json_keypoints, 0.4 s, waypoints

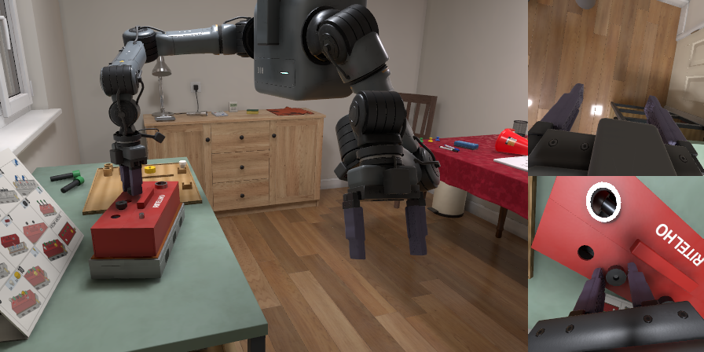R 470 -97 143, 0 0 -100, -33 94 0, 35. L 221 595 227, 16 41 -90, 98 -19 9, 94. Base. Camera 634 980 511, -45 -84 -31, -88 47 1
{"right": {"points": [469.9, -96.9, 263.4, 479.6, -123.0, 143.4, 461.1, -70.7, 143.3]}, "left": {"points": [201.1, 545.6, 334.5, 276.3, 584.4, 232.1, 164.8, 606.1, 222.0]}, "base": [0.0, 0.0, 0.000]}

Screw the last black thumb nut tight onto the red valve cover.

{"right": {"points": [469.8, -96.8, 263.4, 495.6, -107.2, 143.5, 444.4, -85.9, 143.4]}, "left": {"points": [201.3, 545.5, 335.3, 276.5, 584.3, 233.0, 165.1, 606.1, 222.8]}, "base": [0.1, 0.1, 0.000]}
